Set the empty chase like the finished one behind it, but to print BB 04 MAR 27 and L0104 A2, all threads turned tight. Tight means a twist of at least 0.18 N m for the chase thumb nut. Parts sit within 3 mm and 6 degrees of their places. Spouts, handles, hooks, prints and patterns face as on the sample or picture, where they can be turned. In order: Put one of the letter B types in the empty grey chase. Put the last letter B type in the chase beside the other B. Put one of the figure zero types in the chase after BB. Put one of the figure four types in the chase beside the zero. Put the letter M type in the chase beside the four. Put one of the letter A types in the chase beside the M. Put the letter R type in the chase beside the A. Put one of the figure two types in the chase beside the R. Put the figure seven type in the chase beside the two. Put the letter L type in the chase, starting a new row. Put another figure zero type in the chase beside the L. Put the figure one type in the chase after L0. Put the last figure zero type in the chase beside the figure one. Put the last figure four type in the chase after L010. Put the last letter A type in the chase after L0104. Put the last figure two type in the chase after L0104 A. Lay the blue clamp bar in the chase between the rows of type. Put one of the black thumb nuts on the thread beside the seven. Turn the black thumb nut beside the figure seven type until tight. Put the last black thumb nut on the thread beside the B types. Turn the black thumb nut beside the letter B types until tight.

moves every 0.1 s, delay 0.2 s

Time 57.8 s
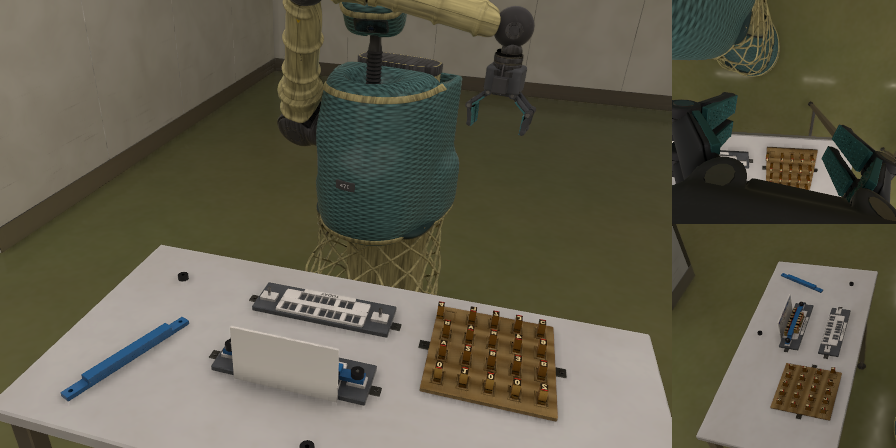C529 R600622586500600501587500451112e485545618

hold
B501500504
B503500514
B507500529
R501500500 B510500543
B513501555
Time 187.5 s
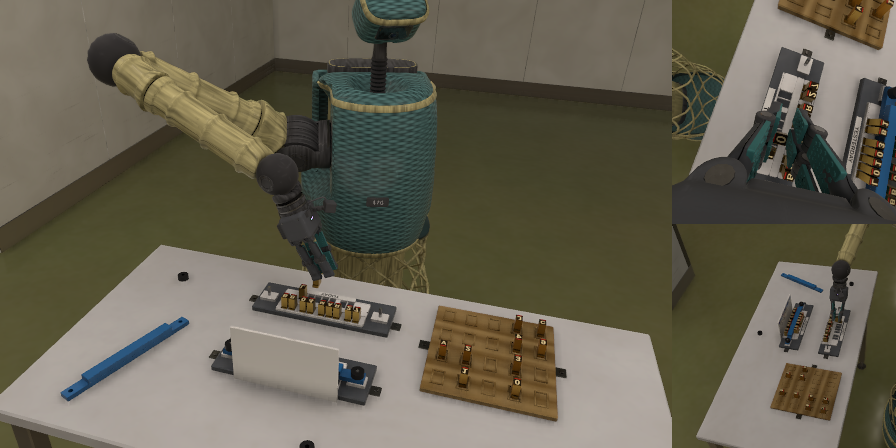C529 R498682523541590489474500403018e379586588

R496513502e498504499
R498511500e500502497
R499510500e501501496
R500509500
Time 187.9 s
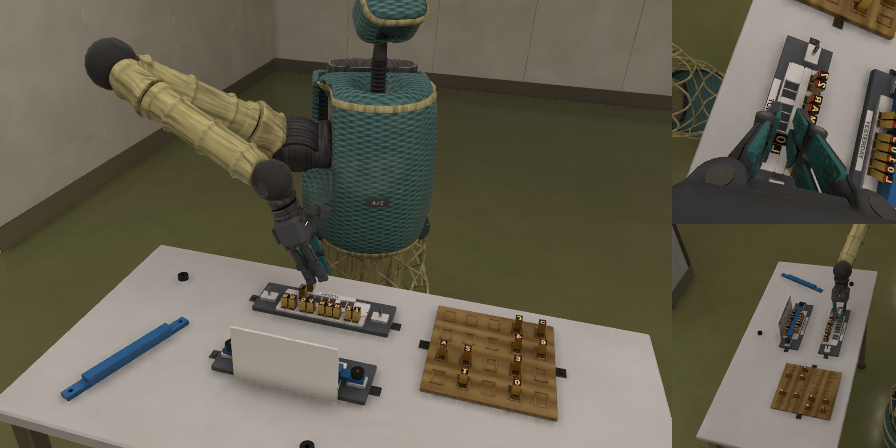C529 R495686524541591489474500403018e376589590

R500507500
R500506500
hold
hold
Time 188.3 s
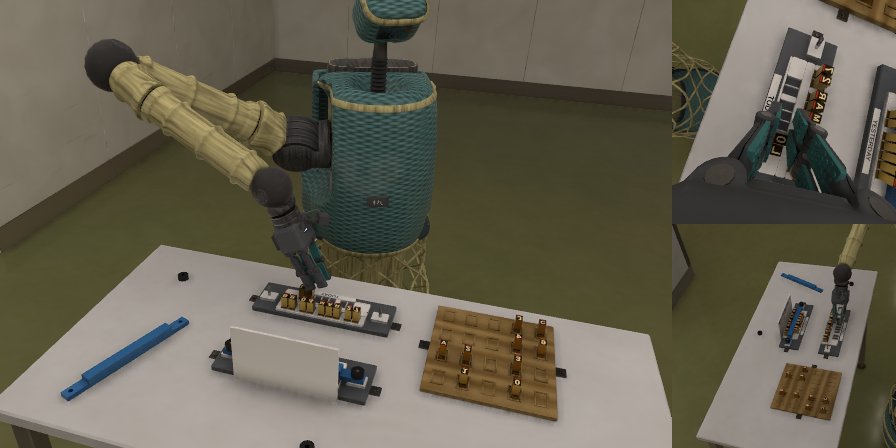C529 R495690524541591489474500403018e377590588

hold
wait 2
R500501500500501500500
R500502501500502500500
R500503501500502500500
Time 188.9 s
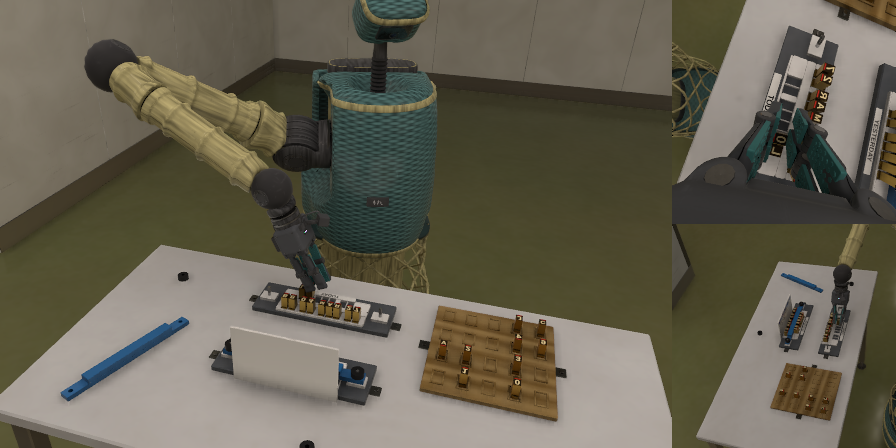C529 R495691524541591489474500403018e377590588

R500503500
R500504500
R500505501
hold
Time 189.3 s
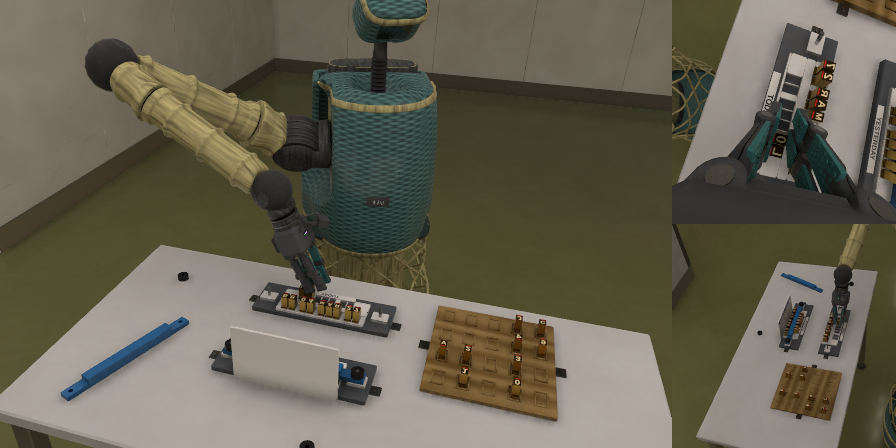C529 R495692524540591488472500404018e377589588

R501502501
R501502501
hold
hold
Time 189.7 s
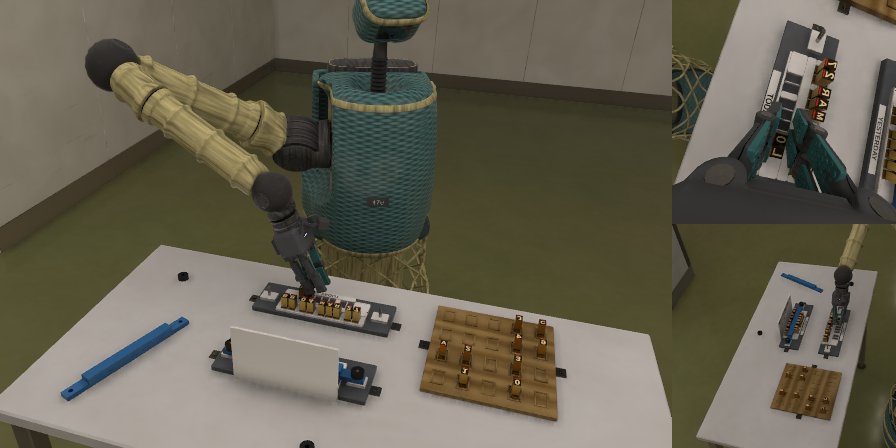C529 R495693524540591487472499404018e377589587

R501502501501500499513
hold
R501502501
hold
R500496500
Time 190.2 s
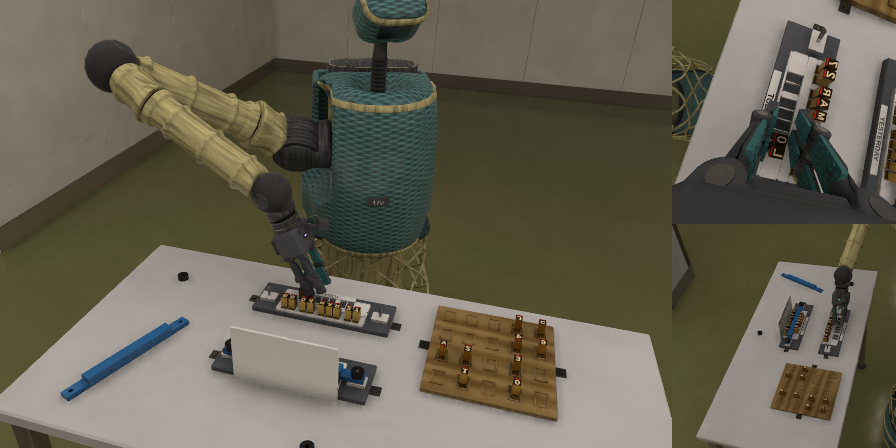C529 R495693524541590488472500404031e377590587

R500491500
R501484500
R502478499
R506479496
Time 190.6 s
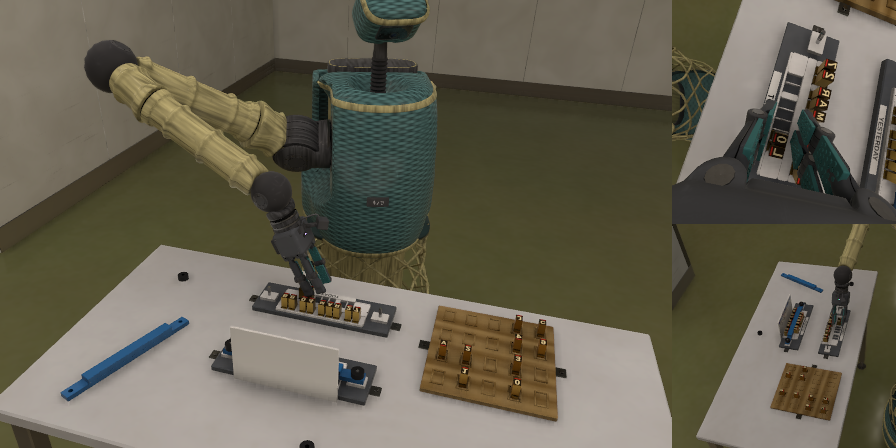C529 R495692524541590488472500404031e376590588

R511486492
R517494486
R524498480
R530500476
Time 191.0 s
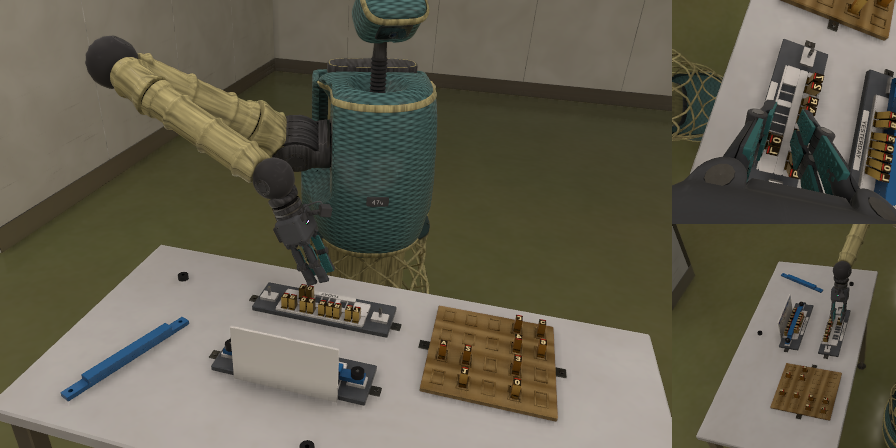C529 R497684523541590488472500404031e378587589

R536500471
R540499466
R544499463500499500500e547489459
R547499461
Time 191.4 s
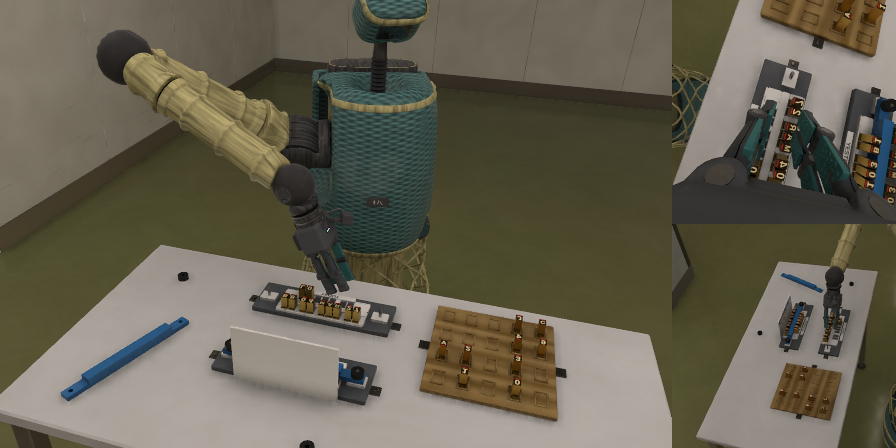C529 R509684512541591489472500404031e391581575

R550499459
R550499458
R550500458
R549500458499500499503
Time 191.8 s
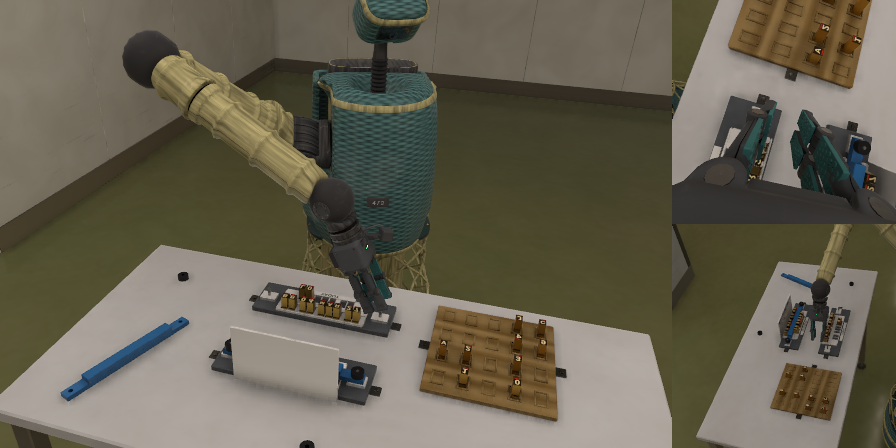C529 R529683496540591490473501404031e411579557

R548499460e547508469
R545499462
R541500466
R534502471
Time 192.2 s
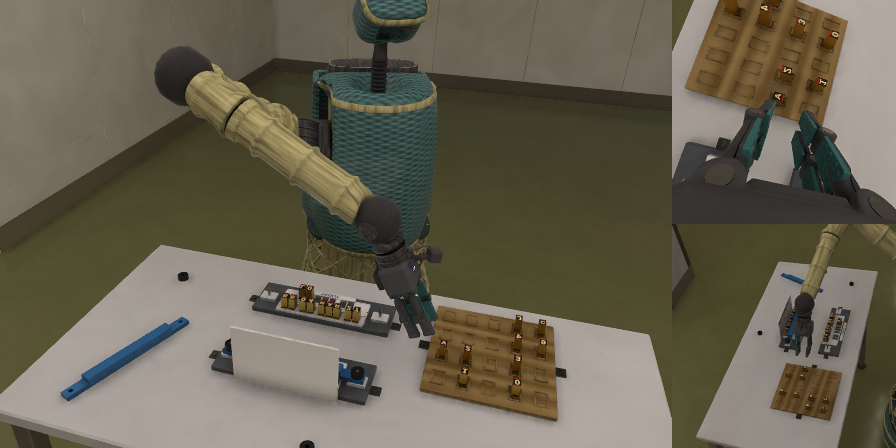C529 R550684478540591490474501404034e432582541

R527504476499500500500
R521504481
R515504487
R509504491
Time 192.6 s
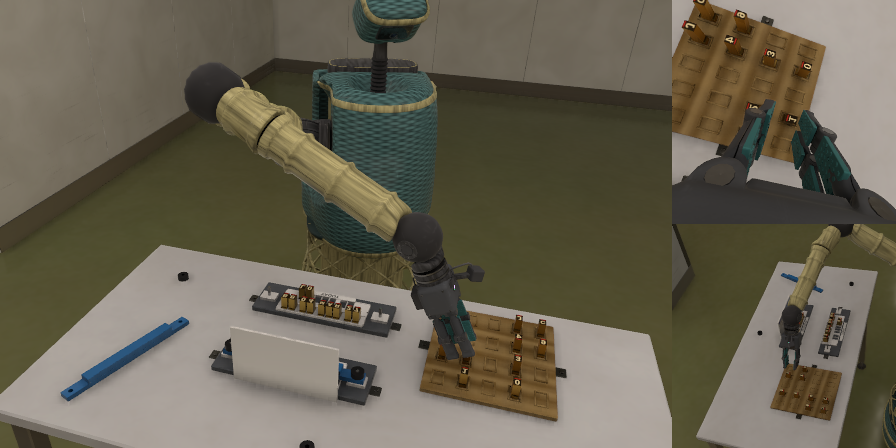C529 R565685465540591490474501404034e447588531

R505504495
R503503497
R501503499
hold
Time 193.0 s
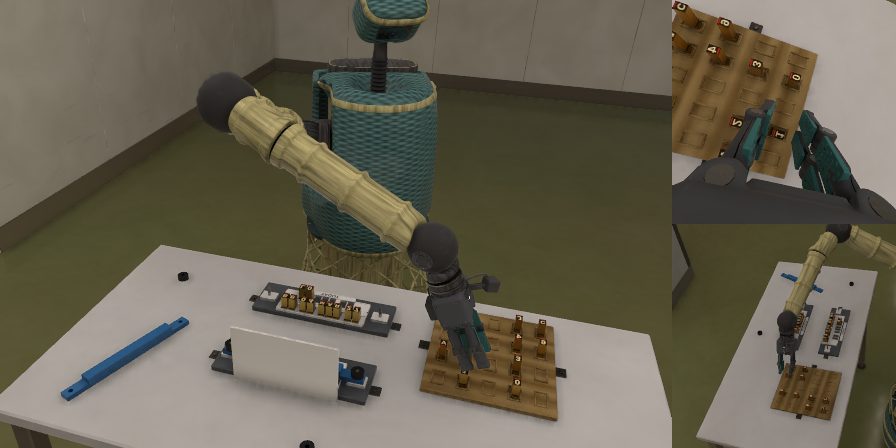C529 R570687460540591489474500404034e452591528

R500501501
hold
hold
hold
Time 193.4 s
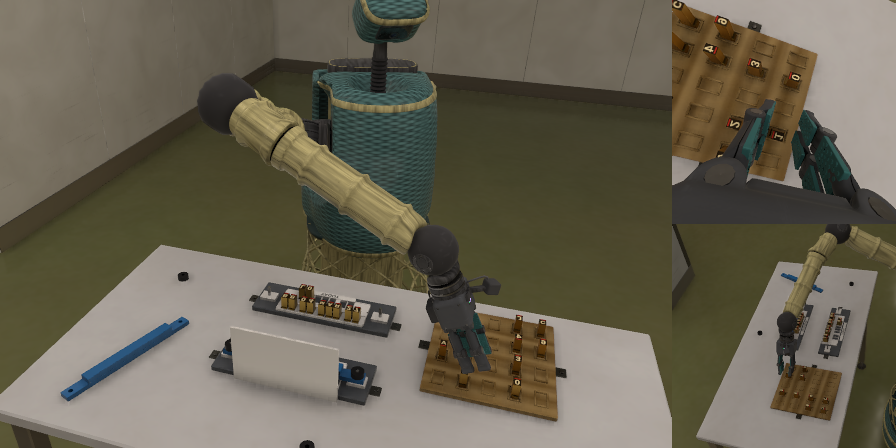C529 R570687460541591489474500404034e452591528

hold
R500502500
R500506500500501500500
R500509500
R501510500e504500499
R501510500
